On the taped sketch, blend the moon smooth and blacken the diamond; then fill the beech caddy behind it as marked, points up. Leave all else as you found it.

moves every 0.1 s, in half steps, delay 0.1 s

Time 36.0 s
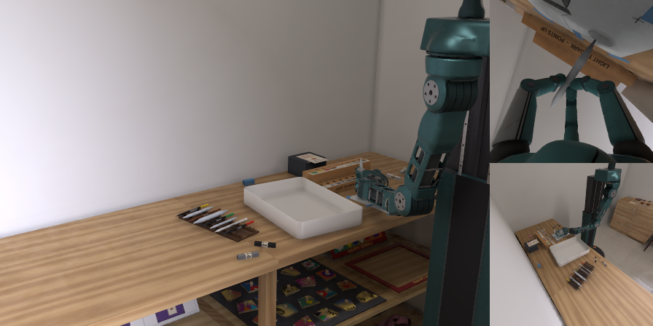C517 R607666743480519596402500479005t500481653i506503647m494503647e621640622

R513504498
R512504500
hold
R507504497
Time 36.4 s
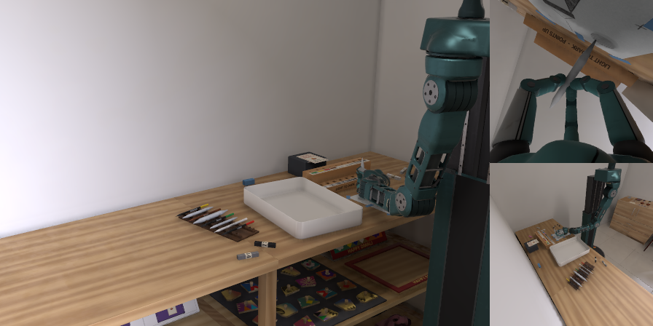C517 R609666743479519596402500479005t500481653i506503647m494503647e621641621

R509504496
R507504493
R506504491
R508504489
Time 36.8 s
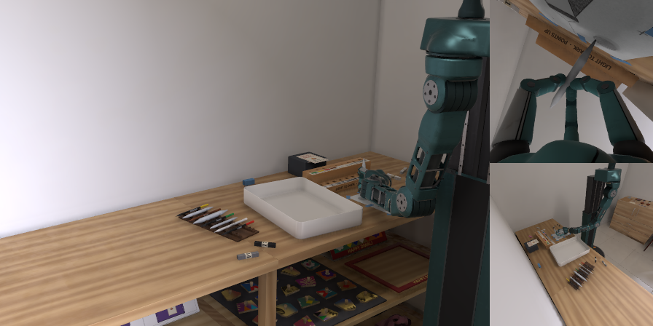C517 R610665742479519596402500479005t500481653i506503647m494503647e622641620

R510504490
R500504498
R489504506
R488504510
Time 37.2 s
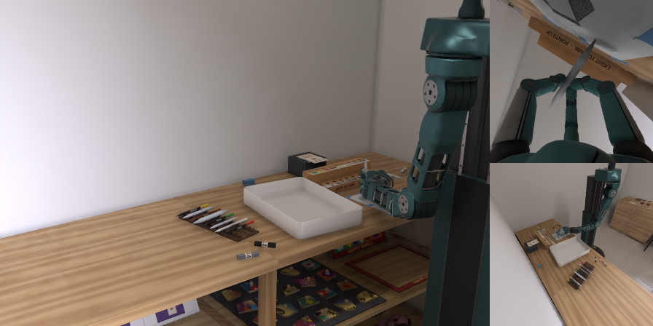C517 R611666741479519596402500479005t500481653i506503647m494503647e622641620

R492504509
R498504498
R500502488
R497504493
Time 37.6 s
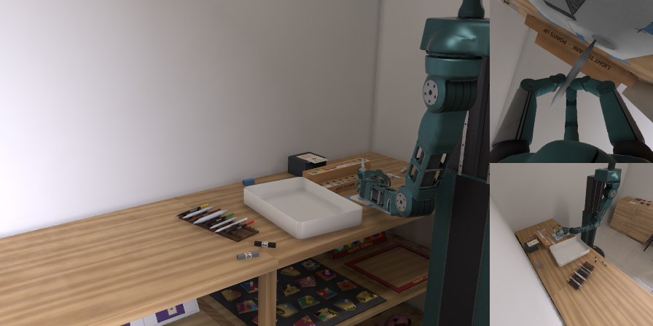C517 R609665742479519596402500479005t500481653i506503647m494503647e622641620

R495504505
R495504505
R494504501
R491504494
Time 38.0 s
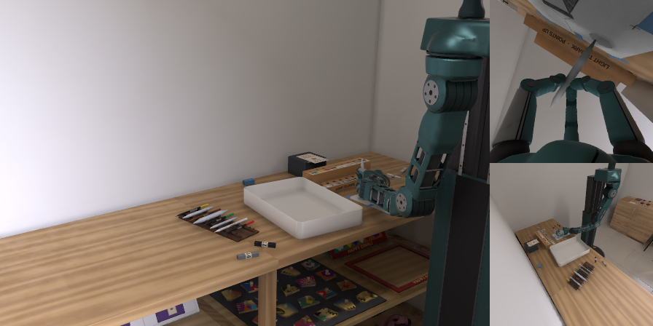C517 R608666742480519596402500479005t500481653i506503647m494503647e621641621

R491504494
R496504499
R501504506
R504504509
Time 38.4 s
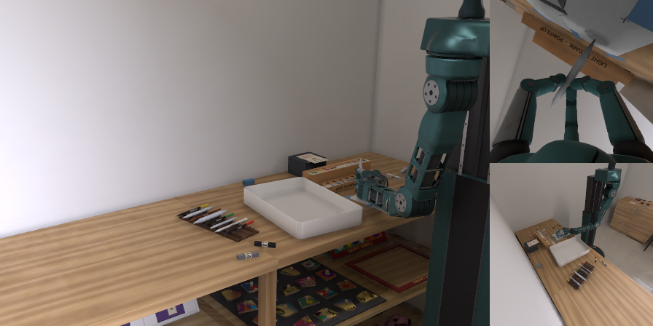C517 R607666742479519596402500479005t500481653i506503647m494503647e621641621

R505502507
R497502504
R492504499
R495504495
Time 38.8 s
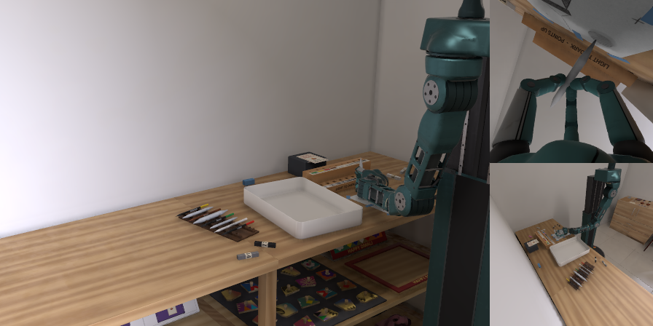C517 R607666743480519596402500479005t500481653i506503647m494503647e621640622

R499504494
R495504495
R489504494
R499504494
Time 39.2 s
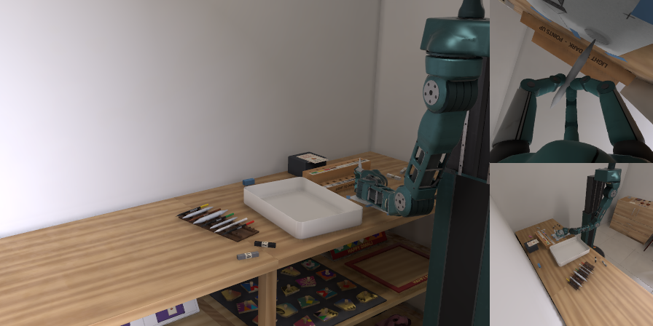C517 R606666742479519596402500479005t500481653i506503647m494503647e620641621

R509504494
R503504496
R493504497
R493504493
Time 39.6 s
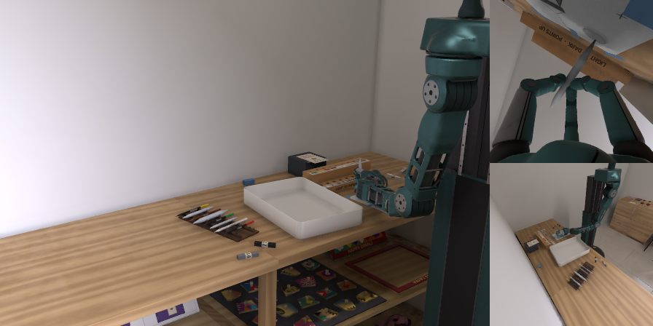C517 R606666741479519596402500479005t500481653i506503647m494503647e621641621

R498504489
R500504492
R499504494
R498504487
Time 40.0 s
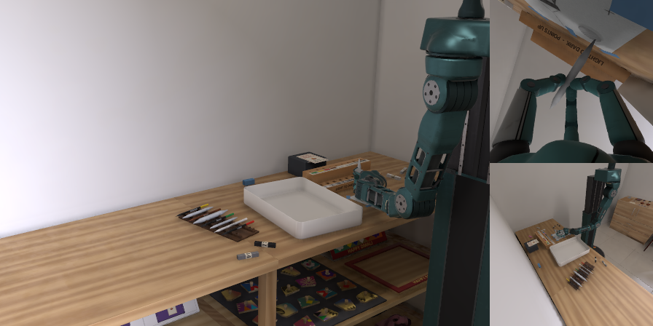C517 R605665740480519596402500479005t500481653i506503647m494503647e621641619

R499504484
R501504496
R502504511
R502504513
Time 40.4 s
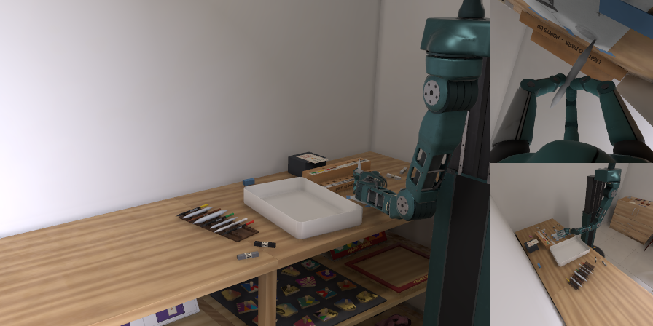C517 R605666738479519596402500479005t500481653i506503647m494503647e621641619

hold
hold
hold
R499504504
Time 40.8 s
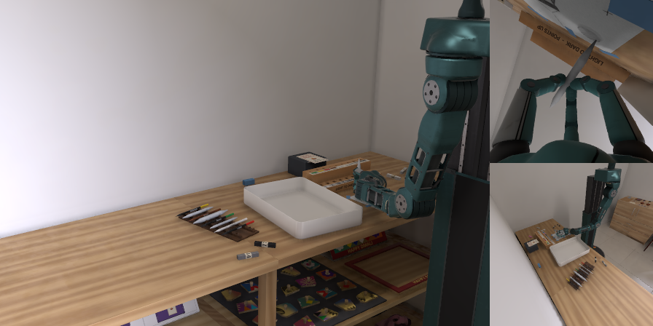C517 R605666740479519596402500479005t500481653i506503647m494503647e621641619

R500504508
R507504507
R514504503
R504504503
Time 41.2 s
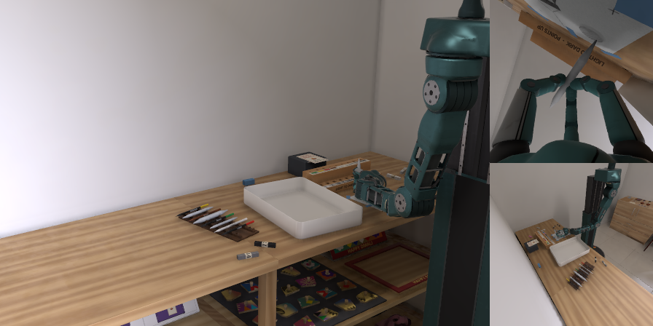C517 R606666741479519596402500479005t500481653i506503647m494503647e621641620

R493504503
R497504504
R509504504
R507504505
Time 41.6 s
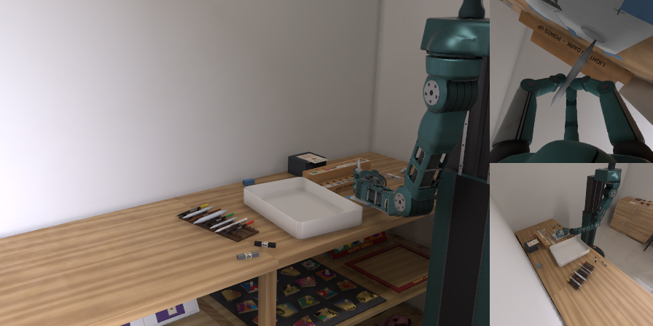C517 R606666742479519596402500479005t500481653i506503647m494503647e621641621

R503504505
R503504505
R510504502
R506504499
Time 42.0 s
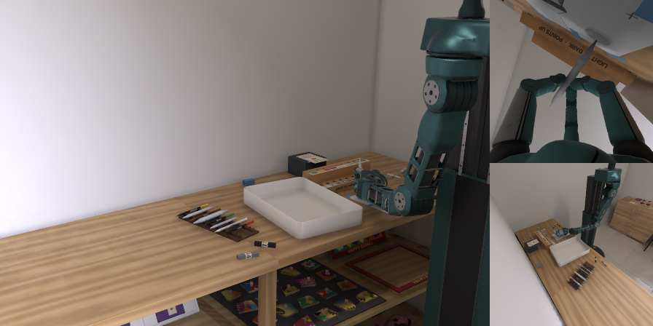C517 R607666743479519596402500479005t500481653i506503647m494503647e621640622

R501504494
R496504489
R496504489
R501504496
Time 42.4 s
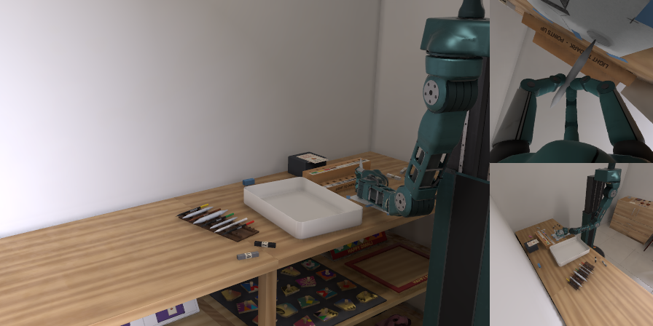C517 R607666741479519596402500479005t500481653i506503647m494503647e621641621

R508504501
R509504504
R508504501
R507504495
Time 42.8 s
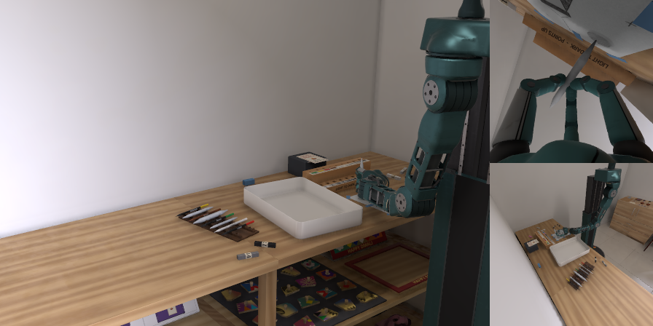C517 R608666742479519596402500479005t500481653i506503647m494503647e621641621

R508504491
R506504499
R502504509
R503504505
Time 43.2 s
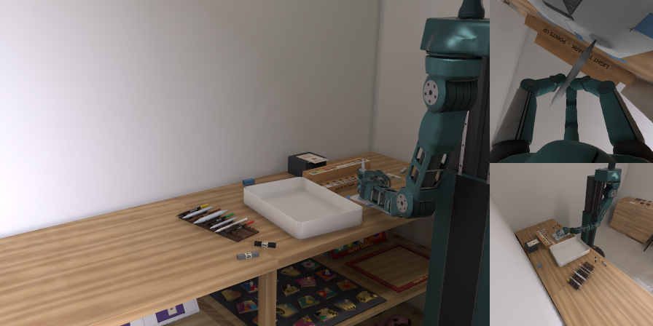C517 R609666742479519596402500479005t500481653i506503647m494503647e622641621

R505504497
R512504488
R517504485
R507504495
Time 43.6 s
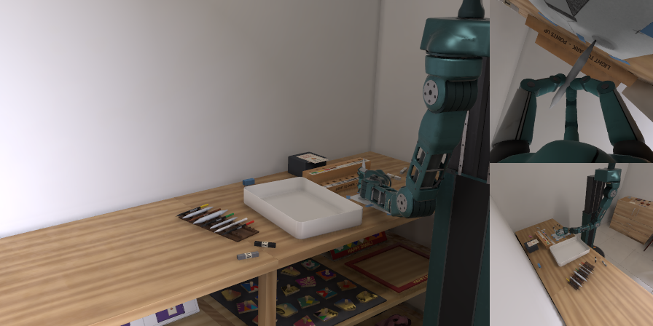C517 R611665741479519596402500479005t500481653i506503648m494503647e623641619

R495506507
R492504511
R495504507
R495504505
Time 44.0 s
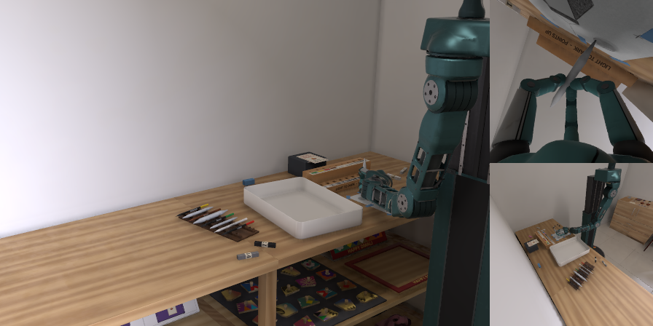C517 R610666742480519596402500479005t500481653i506503647m494503647e622641621

R493504503
R494504501
R494504499
R492504499
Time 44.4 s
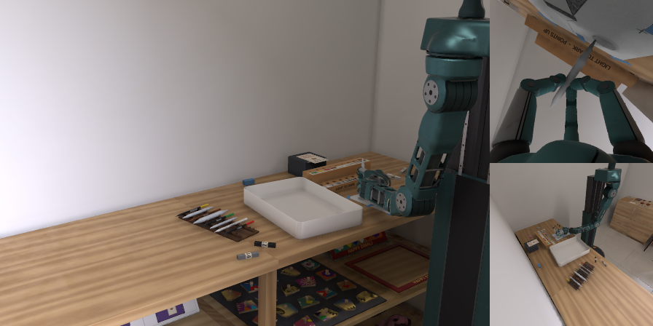C517 R609666742479519596402500479005t500481653i506503647m494503647e621641621

R492502499
R496496499
R500488500
R502476500
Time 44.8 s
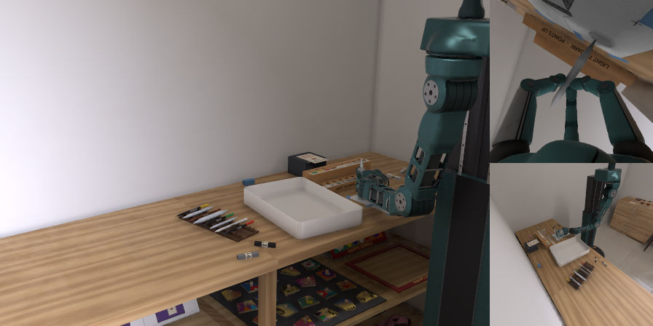C517 R608665742480519596402500479005t500481653i506503648m494503647e621641621

R500470500
R500472500
R500478500
R500488500
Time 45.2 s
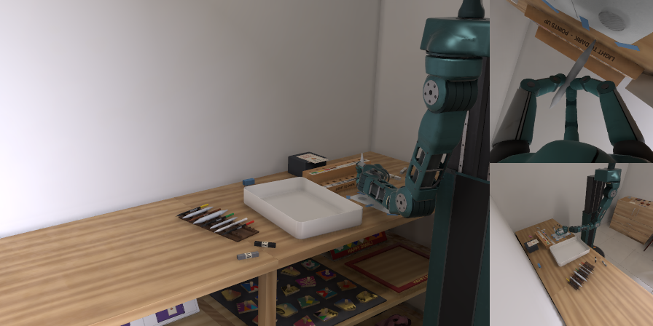C517 R608659742479519596402500479005t500481653i506503648m494503647e621641620

R500494500
hold
hold
hold
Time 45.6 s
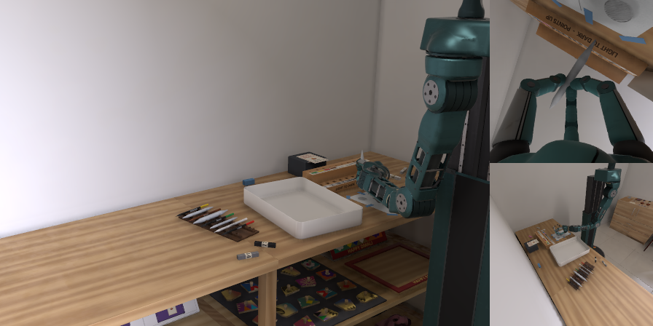C517 R608658742480519596402500479005t500481653i506503648m494503647e621641620

R479490480499490494500
R455478459498480489500
R432468442497472483500
R417462433494470477500
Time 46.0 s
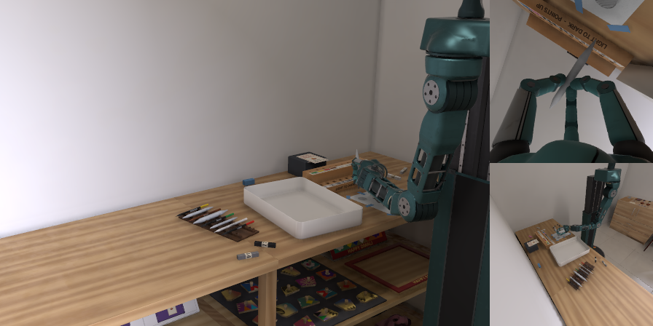C517 R599654735469523592406507467005t500481653i506503648m494503647e623643613

R408464429491470472500
R405470431488472469500
R403476431486472467500
R401480430484470466500
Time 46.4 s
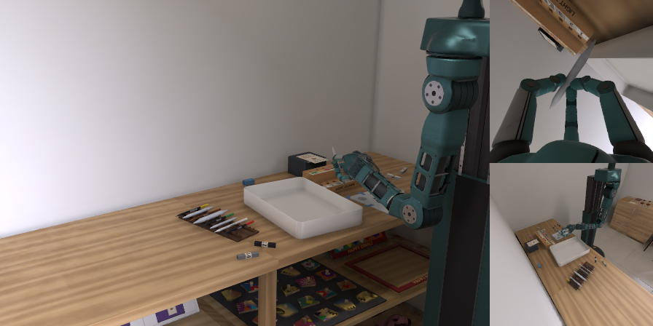C517 R578648719458539582419523447005t500481653i506503648m494503647e622644608

R401480430482466468500
R401482430482464468500
R399486432484460466500
R399488434484456466500
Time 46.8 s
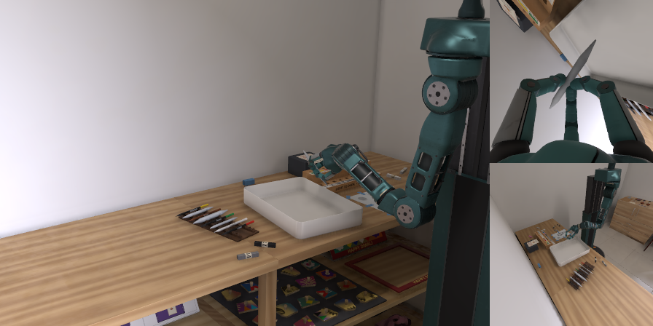C517 R556645703451560563443532425005t500481653i506503648m494503647e616643610

R399494434484452466500
R398500436486448465500
R398514436489446461500
R401526434490444457500
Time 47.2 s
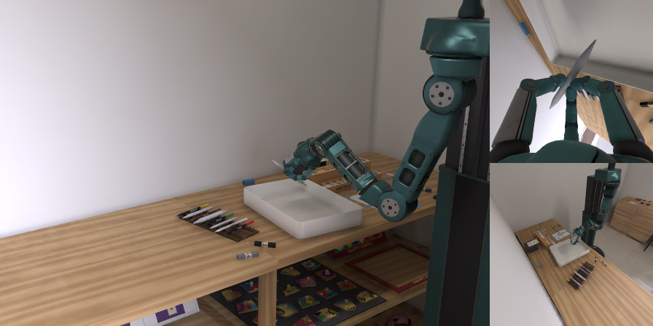C517 R533645688451579537484533407005t500481653i506503648m494503647e604639616

R407536433490444455500
R413542433490444455500
R424548431490444457500
R432550428490444457500
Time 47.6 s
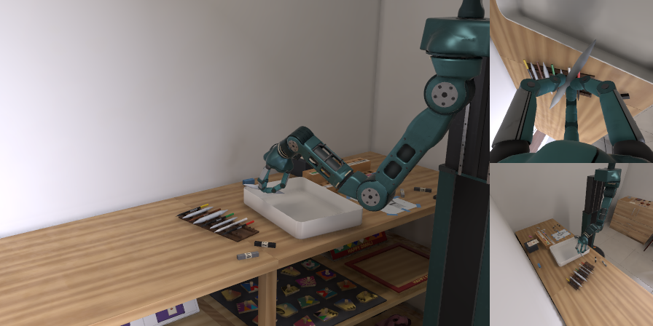C517 R514655673471595513534523409005t500481653i506503648m494503647e589632619

R441552426492444458500
R448552429493446462500
R464552444495458473500
R481548462495474483500
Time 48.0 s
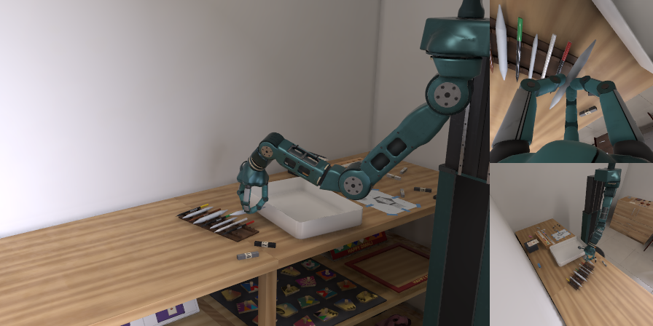C517 R504667657496600501570503428005t500481653i506503648m494503647e577624619

R494542480498488491500
R499532496
R500518500
hold
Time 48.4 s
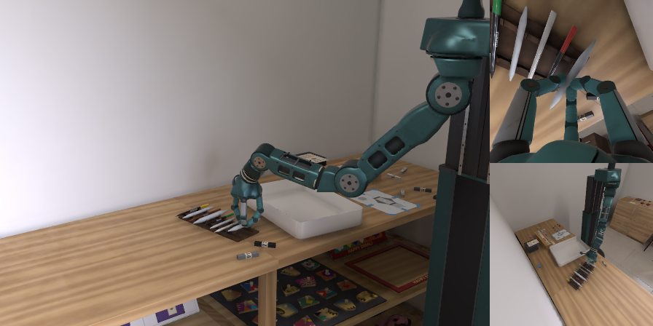C517 R503674655500600500574500432005t500481653i506503648m494503647e576623618

R500500500
hold
hold
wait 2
R500502498503498496500
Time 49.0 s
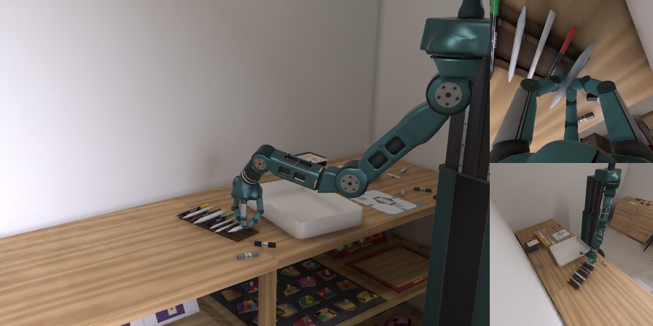C517 R503674655500600500573500432005t500481653i506503648m494503647e577624618

R499506496507498495500
R499508496505500497500
R500510498
R500510500
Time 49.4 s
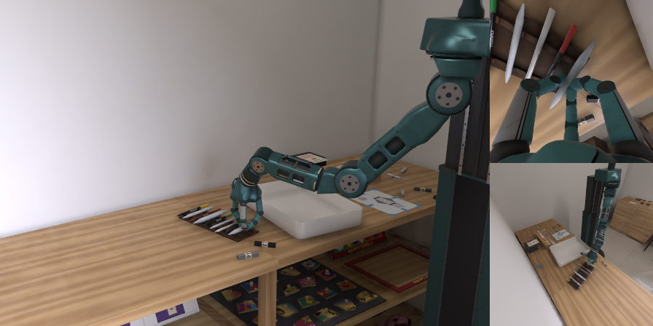C517 R503676654503600503574500433005t500481653i506503648m494503647e576623617

R500508500
R500506500
hold
hold
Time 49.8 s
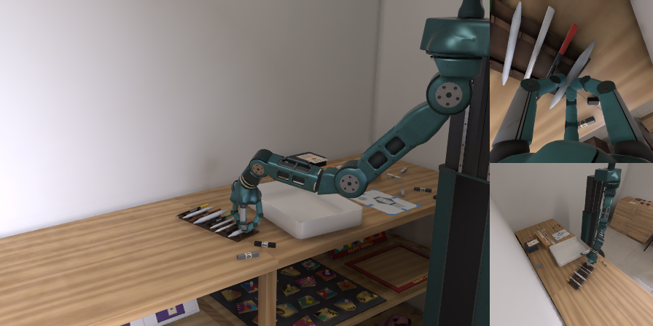C517 R503677654502600503574500433005t500481653i506503648m494503647e576623617

hold
Rt500490500i511507505m493504500
Rt500489499
Rt500490498m493504500
Rt500494499i509505503m490506502
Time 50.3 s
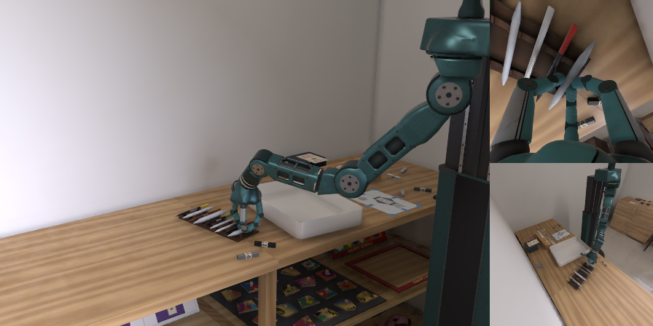C517 R503677654502600503574500433019t500473652i513508651m490506647e576623617

Rt500502500i503502501m492505504
Rt500508502m495503504
Rt500509502i499500500
Rt500506501
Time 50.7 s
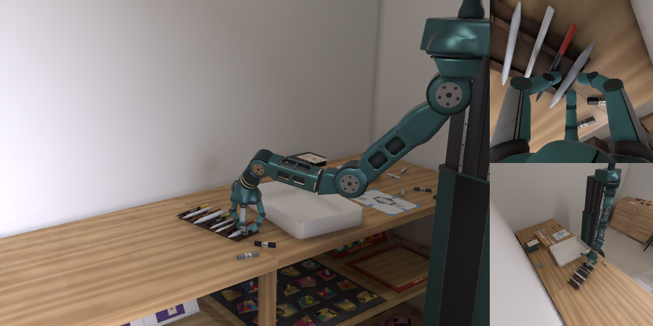C517 R503677654502600503574500433028t500476653i518510653m482511651e576623617

Rm501499501
hold
hold
hold
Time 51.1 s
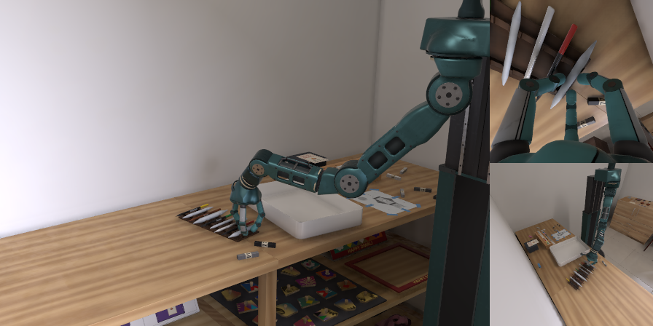C517 R503677654502600503574500433024t500480653i517510653m482510652e576623617

R502472502
R508444510500506498500
R529438538502526498500
R552448567503544496500
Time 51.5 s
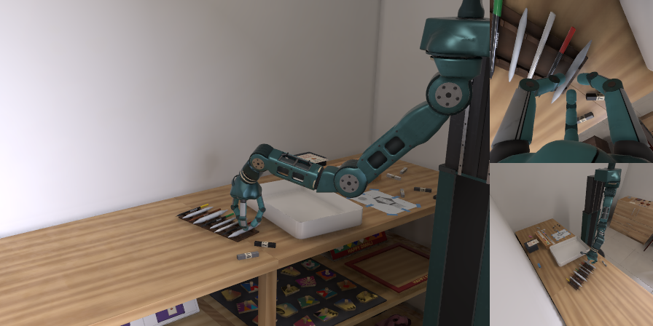C517 R504669656503600503571500430024t500480653i517510653m483510652e576623619

R566458582503554496500
R567462586503558496500
R571466587505558497500
R571466585507556497500
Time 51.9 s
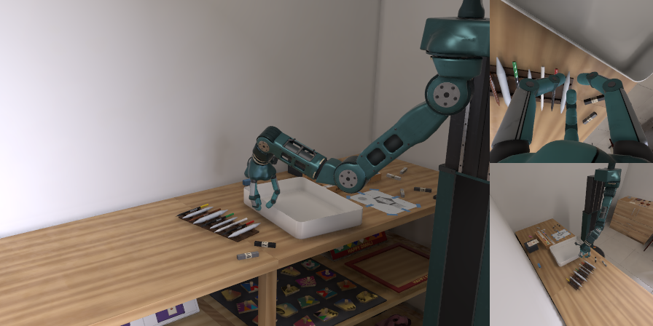C517 R518660674506600503537501407024t500480653i517510653m483510652e577621626

R572468583505554497500
R572468583504552499500
R572470581506550499500
R567472576506548499500
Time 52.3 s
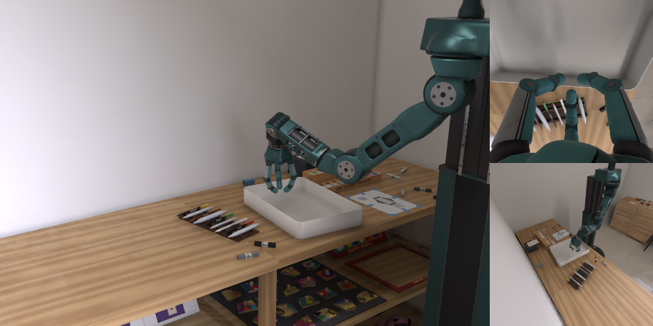C517 R535653692508600504497504400024t500480653i517510653m483510652e579617636

R555476561504540499500
R542482545504530499500
R524490523502516500500
hold
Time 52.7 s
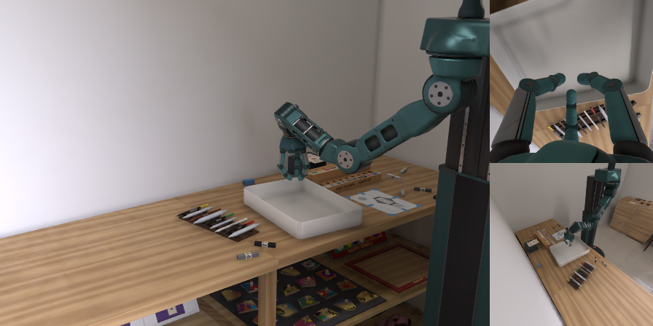C517 R546649704509599504470507405024t500480653i517510653m483510652e581614642

hold
R498500500
B501500500
B508500504
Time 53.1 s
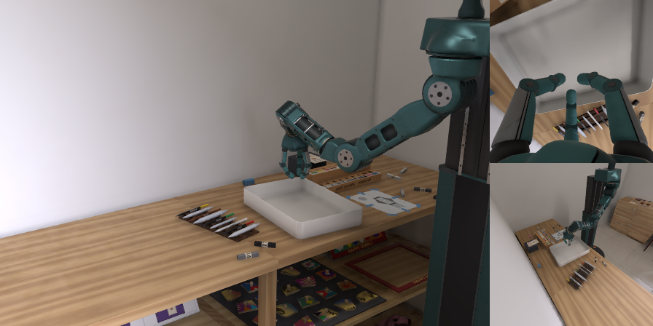C517 R546648705509600504469507405024t500480653i517510653m483510652e581614642

B521500512
B536501521
R489500492 B549501527
R490500490 B556502530
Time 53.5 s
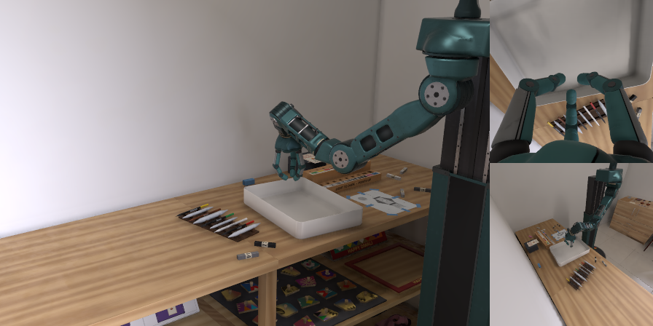C517 R534648695508600504474506404024t500480653i517510653m483510652e567614631

R495500493502500498500 B558502532
B555502530
R506498503 B548501525
B538501519
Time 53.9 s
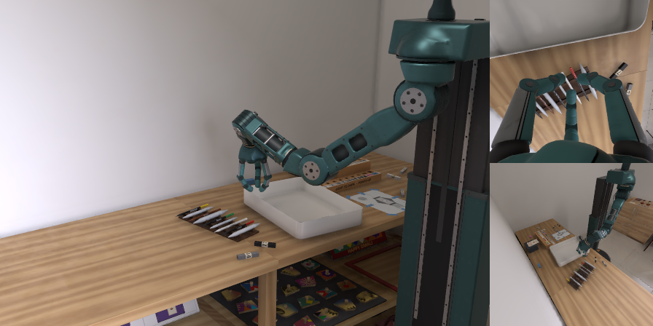C517 R505649668509599506483508402024t500480653i517510653m483510652e546614609

B524500513
R505500505 B510500504
B510500497
R507498507 B522500490
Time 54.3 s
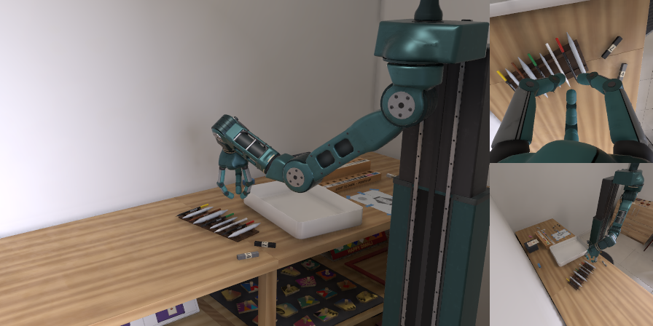C517 R496649658509599507486508401024t500480653i517510653m483510652e540614602

B538500483
B550499477
B557499474
B557499475
